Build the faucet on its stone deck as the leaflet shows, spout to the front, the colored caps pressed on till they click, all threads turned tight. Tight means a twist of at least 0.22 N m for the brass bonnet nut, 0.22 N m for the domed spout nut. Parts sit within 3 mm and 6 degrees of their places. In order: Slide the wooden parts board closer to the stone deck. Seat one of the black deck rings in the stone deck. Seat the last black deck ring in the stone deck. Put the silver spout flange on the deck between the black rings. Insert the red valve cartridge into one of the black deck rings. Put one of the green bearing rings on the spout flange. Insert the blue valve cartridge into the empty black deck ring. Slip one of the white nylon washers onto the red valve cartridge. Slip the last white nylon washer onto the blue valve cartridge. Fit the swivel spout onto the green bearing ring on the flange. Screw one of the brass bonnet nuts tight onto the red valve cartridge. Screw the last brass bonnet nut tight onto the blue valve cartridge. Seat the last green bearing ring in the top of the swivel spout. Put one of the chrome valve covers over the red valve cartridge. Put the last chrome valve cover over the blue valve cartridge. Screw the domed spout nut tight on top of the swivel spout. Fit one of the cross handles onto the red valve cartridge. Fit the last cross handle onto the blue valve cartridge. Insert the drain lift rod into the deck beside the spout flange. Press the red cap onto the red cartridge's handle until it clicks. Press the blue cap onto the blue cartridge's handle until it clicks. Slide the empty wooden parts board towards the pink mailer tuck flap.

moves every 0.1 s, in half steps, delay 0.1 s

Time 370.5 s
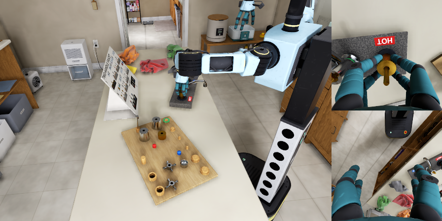C537 R608599584500600500430500429112t519434631i519566631m481566631r481434631e684551589 L513672521500600500458500409015t519515630i519484630m481484630r481515630e517593448

L503496500500648500500
L503496500500650500500e500500503
L503498500500650500500
L503498500500650500500e500498506
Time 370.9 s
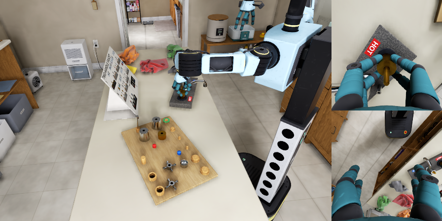C537 R608599584500600500430500429112t519434631i519566631m481566631r481434631e684551589 L513672521500600500409500458015t519515630i519484630m481484630r481515630e517594448

L503498500500648500500i501525487m501525487r501476487
L503496500500648500500i501525487m501525487r501476487
L504496499501648502500t499488495i501520491m501519491r501482491e500496500
L503496497501648502500t500496499i500507498m500507498r500494498
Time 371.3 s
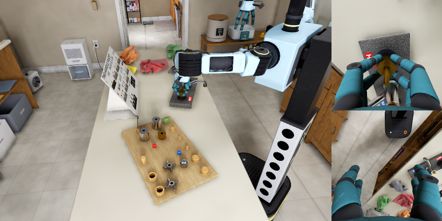C537 R608599584500600500430500429112t519434631i519566631m481566631r481434631e684551589 L513672521501600500412501547015t519515630i519484630m481484630r481515630e517594448

L502496499501642502500t500501500i500499500m500499500r500501500
L502498499500604500500t500503500i500497500m500497500r500503500
L502498499500560500500t500504500i500496500m500496500r500503500
Lr500502500
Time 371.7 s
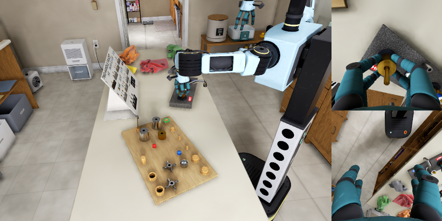C537 R608599584500600500430500429112t519434631i519566631m481566631r481434631e684551589 L513672521500600500468500595020t520517630i519481631m481482630r481518630e517593448

Lm500498500
Lr500501500
Lt499502500i500499500m500499500r500502500
L502498499500476500500t499503500i500498500m500498500r500503500
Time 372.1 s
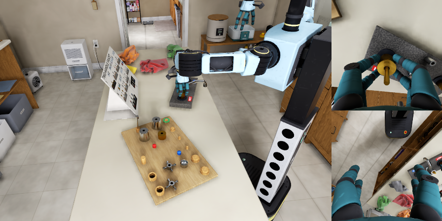C537 R608599584500600500430500429112t519434631i519566631m481566631r481434631e684551589 L513672521500600500478500598025t520520630i519479631m481479630r481520630e517594448

L503498500500432500500t499503501m500498501r500503501e500498506
L502498499500390500500
L502500499500364500500e501492507
L502500499500354500500
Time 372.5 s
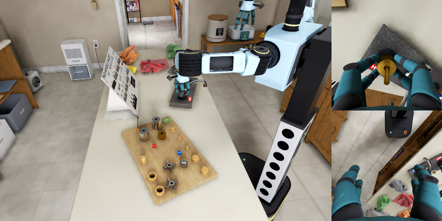C537 R608599584500600500430500429112t519434631i519566631m481566631r481434631e684551589 L513672521500600500452500588030t519523631i519477631m481477631r481523631e517593448

L502498499500350500500
L502498499500348500500
L502498499500348500500
L502500499500348500500e500496506
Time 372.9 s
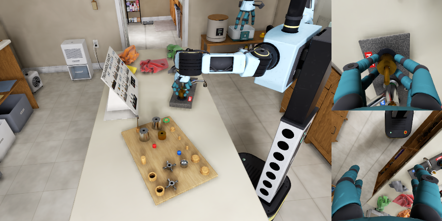C537 R608599584500600500430500429112t519434631i519566631m481566631r481434631e684552589 L513672521500600500404500527031t519524631i519477631m481477631r481524631e517593448

L502500499500350500500
L502498499500350500500
L502498499499350498500
L502498499500348500500
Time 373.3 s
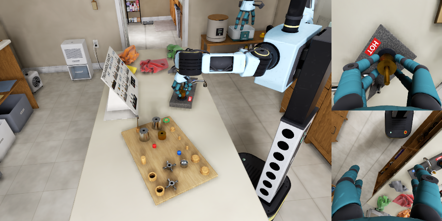C537 R608599584500600500430500429112t519434631i519566631m481566631r481434631e684552589 L513672521500600500415500448031t519524631i519477631m481477631r481524631e517593448

L502500499500348500500e500498503
L502500499500348500500
L502498499500350500500
L503498497500350500500
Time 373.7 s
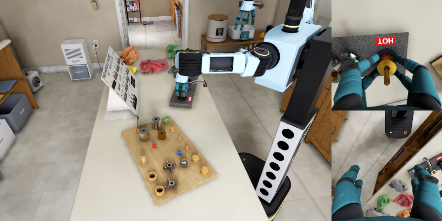C537 R608599584500600500430500429112t519434631i519566631m481566631r481434631e684552589 L513672521500600500471500404031t519524631i519477631m481477631r481524631e517593448

L503498497500350500500e500496503
L502498499501348502500
L502498499501348502500
L502500499501348502500
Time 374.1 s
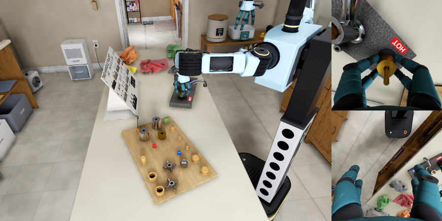C537 R608599584500600500430500429112t519434631i519566631m481566631r481434631e684552589 L513672521500600500558500419031t519523631i519477631m481477631r481524631e517593448

L502500499500350500500e500498503
L502498499502350499500
L502498499500350500500
L502498499500348500500
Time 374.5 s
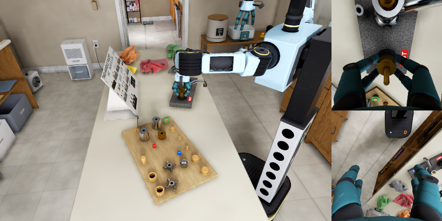C537 R608599584500600500430500429112t519434631i519566631m481566631r481434631e684552589 L513672521500600500599500488031t519523631i519477631m481477631r481524631e517593448

L502500499500348500500e500498503
L503500500501348502500t500495500i500504501m500506500r500495500
L503500500500348500500
L503498500500374500500t500495500r500495500
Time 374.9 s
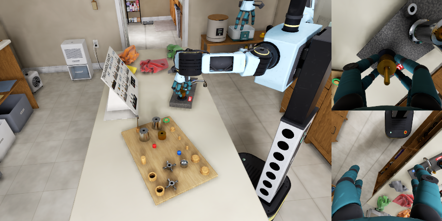C537 R608599584500600500430500429112t519434631i519566631m481566631r481434631e684551589 L513672521500600500583500556031t519523631i519477631m481477631r481523631e517593448

L502498499t500499499i500501499m500502499r500498499
L502498499500468500500t500492497i500512496m500513495r500488496
L502500499500504500500t500483492i500526488m500527487r500475488
L502498499500540500500t500476488i500536479m500537478r500465479e500496506
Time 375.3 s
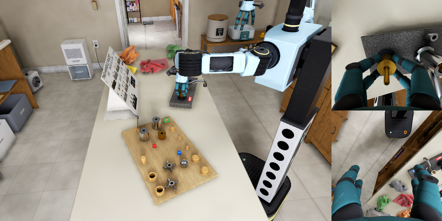C537 R608599584500600500430500429112t519434631i519566631m481566631r481434631e684551589 L513672521500600500533500595021t519518631i519481631m481481631r481518631e517593448

L502498499500582500500
L502496499501616502500r500466480
L503496500501636502500m500533480e500498503
L503496500501644502500t499480491
